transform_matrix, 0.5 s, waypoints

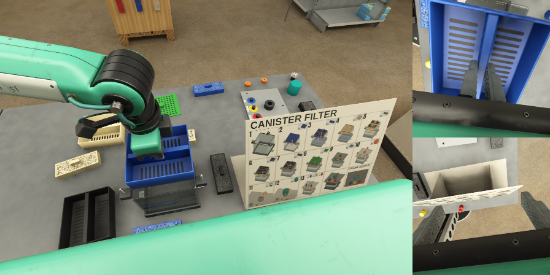R 457 -471 465, 0 0 -100, 0 -100 0, 110. L 367 51 240, 3 -2 -100, 100 -2 3, 11. Base. Camera 124 -15 634, 55 -11 -83, -19 -98 0
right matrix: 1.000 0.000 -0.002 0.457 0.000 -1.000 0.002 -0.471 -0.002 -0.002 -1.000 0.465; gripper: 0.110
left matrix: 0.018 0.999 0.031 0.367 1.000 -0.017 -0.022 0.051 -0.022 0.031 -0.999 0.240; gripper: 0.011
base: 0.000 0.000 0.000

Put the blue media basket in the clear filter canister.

right matrix: 1.000 0.000 -0.001 0.457 0.000 -1.000 0.001 -0.471 -0.001 -0.001 -1.000 0.465
left matrix: 0.015 1.000 -0.006 0.359 1.000 -0.015 0.004 0.054 0.003 -0.006 -1.000 0.113; gripper: 0.000
